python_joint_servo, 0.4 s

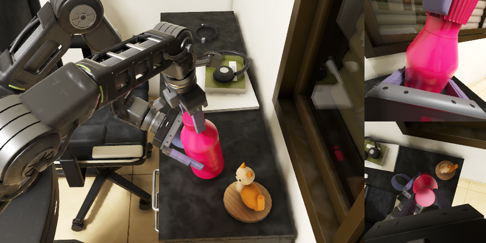R joints -39 51 11 66 -26 65 -153, 521 212 270, 19 17 -97, 47 -88 -6, 52. L joints -5 39 -37 133 131 70 -7, 561 232 130, 87 -37 -33, -46 -86 -24, 99. Torso joints 514. Camera 472 -426 911, 2 70 -71, 100 -4 -1
right.servo_j([-0.678, 0.891, 0.184, 1.157, -0.450, 1.129, -2.666])
right.gripper.move(0.052)
left.servo_j([-0.081, 0.681, -0.647, 2.314, 2.282, 1.221, -0.127])
left.gripper.move(0.099)
torso.move(0.514)

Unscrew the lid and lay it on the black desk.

right.servo_j([-0.680, 0.857, 0.191, 1.162, -0.445, 1.159, -2.667])
right.gripper.move(0.043)
left.servo_j([-0.079, 0.682, -0.647, 2.310, 2.280, 1.220, -0.124])
left.gripper.move(0.090)
